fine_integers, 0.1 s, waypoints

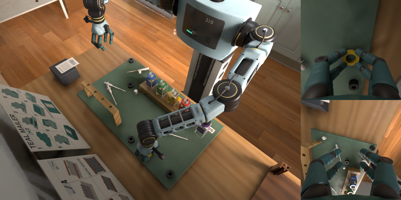R 409 -363 1024, 0 0 -100, -97 -26 0, 42, tips 18 -29 131, 19 29 131, -19 30 131, -19 -30 130. L 601 153 824, 0 0 -100, 100 1 0, 17, tips 19 16 130, 19 -16 130, -19 -17 130, -19 18 130. Base. Camera 793 360 1659, -40 -40 -83, -71 70 1
40868,-36330,102447,-24898,19126,69,4235,1835,-2928,13068,1857,2927,13101,-1857,2953,13067,-1857,-2979,13046,60060,15321,82404,-22048,-22308,-25,1666,1888,1644,13011,1857,-1642,13008,-1857,-1716,13008,-1857,1760,13003,0,0,0

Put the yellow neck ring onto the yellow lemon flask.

40907,-36260,102434,-24823,19069,181,4219,1859,-2993,13062,1857,2912,13104,-1857,3016,13056,-1857,-2962,13041,60073,15322,83899,-22058,-22301,-13,188,1863,1059,12825,1857,-612,12626,-1857,-646,12633,-1857,682,12618,-7,-5,-1
